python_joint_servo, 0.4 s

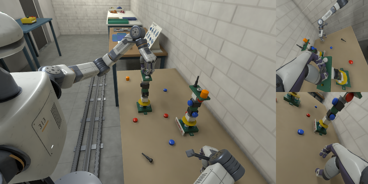R joints 74 23 -75 55 94 -57 -36, 704 -99 47, 0 0 -100, 50 86 0, 44, tips 15 17 124, 24 76 125, 6 76 126, -10 40 66, -22 39 60. L joints 62 53 -20 89 93 -105 -31, 531 348 279, 0 0 -100, -49 87 0, 17, tips 19 -29 124, 24 -61 125, 6 -62 124, -10 -43 56, -22 -42 51. Torso joints 577. Base. Camera 354 -366 669, 15 80 -59, 99 -16 3
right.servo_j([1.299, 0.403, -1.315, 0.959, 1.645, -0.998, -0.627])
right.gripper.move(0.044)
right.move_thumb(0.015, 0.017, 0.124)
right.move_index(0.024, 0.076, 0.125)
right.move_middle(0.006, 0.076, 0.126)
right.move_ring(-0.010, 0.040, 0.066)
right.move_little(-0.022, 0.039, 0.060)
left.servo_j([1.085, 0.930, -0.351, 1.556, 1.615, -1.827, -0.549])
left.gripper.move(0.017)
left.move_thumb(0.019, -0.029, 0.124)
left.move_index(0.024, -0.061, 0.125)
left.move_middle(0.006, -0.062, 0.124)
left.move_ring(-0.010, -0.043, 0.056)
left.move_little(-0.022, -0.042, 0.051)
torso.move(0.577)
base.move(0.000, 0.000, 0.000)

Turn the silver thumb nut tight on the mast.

right.servo_j([1.298, 0.403, -1.315, 0.958, 1.645, -0.997, -0.629])
right.move_little(-0.021, 0.039, 0.060)
left.servo_j([1.128, 0.952, -0.405, 1.542, 1.652, -1.810, -0.560])
left.gripper.move(0.028)
left.move_thumb(0.019, -0.023, 0.125)
left.move_index(0.024, -0.068, 0.126)
left.move_middle(0.006, -0.069, 0.125)
left.move_ring(-0.011, -0.043, 0.056)
left.move_little(-0.021, -0.041, 0.051)
